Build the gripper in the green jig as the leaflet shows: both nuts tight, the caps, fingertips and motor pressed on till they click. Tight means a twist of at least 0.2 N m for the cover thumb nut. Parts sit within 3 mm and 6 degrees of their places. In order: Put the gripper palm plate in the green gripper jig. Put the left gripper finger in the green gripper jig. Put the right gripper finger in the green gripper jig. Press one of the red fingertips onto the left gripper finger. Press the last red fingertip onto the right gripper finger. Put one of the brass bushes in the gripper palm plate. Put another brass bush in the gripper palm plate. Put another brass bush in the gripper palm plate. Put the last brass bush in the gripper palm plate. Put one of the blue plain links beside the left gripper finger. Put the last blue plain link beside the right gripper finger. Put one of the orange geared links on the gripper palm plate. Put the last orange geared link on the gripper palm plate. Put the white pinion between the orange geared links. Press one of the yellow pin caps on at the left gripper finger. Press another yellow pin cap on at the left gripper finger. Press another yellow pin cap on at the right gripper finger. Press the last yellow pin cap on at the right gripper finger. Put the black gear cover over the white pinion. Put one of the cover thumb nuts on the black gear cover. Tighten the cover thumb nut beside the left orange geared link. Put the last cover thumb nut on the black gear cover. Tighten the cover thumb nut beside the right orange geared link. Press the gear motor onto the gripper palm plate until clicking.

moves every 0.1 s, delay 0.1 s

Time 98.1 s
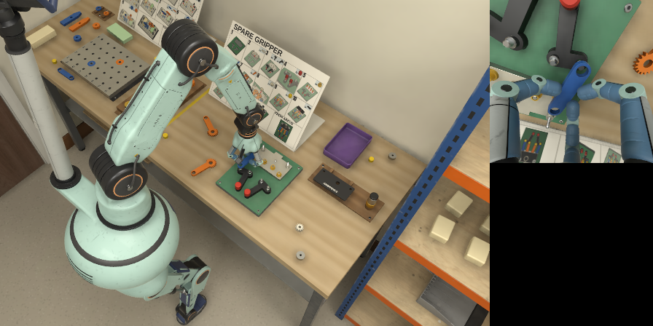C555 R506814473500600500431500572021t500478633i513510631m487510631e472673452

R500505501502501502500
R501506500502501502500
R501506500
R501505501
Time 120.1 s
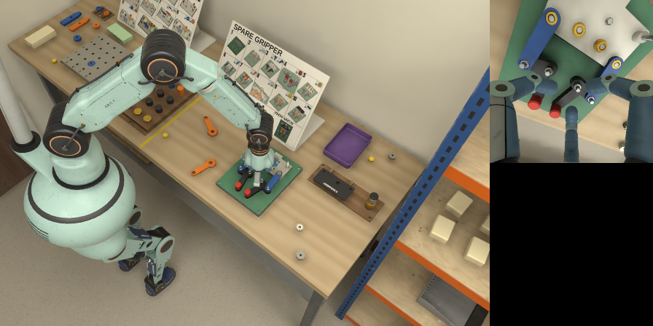C555 R513810456502600502578499437040t500472632i524514633m476514633e454683457

R439500514499509502500
R438500514500509502500
R439501514500509501500
R447510513499508501500
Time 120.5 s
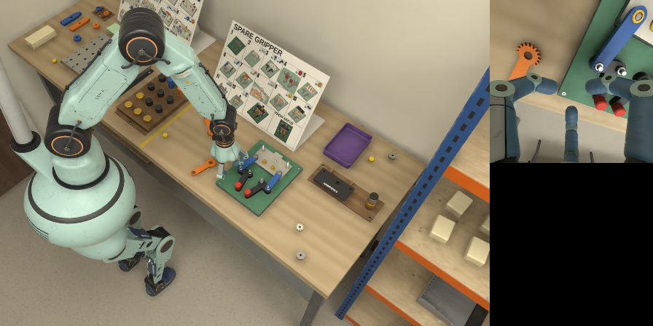C555 R486811462501600501569500427040t500472632i524514633m476514633e442672462

R456519511499508502500
R475524506500506502500
R490524502500503501500
R498514500
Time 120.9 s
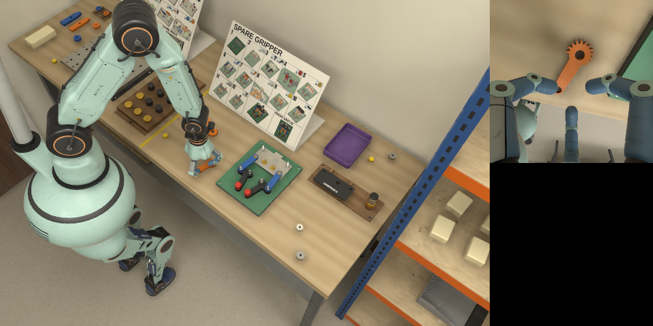C555 R468818467500600500560500420040t500472632i524514632m476514633e441672466

R500504500
hold
hold
R501511501
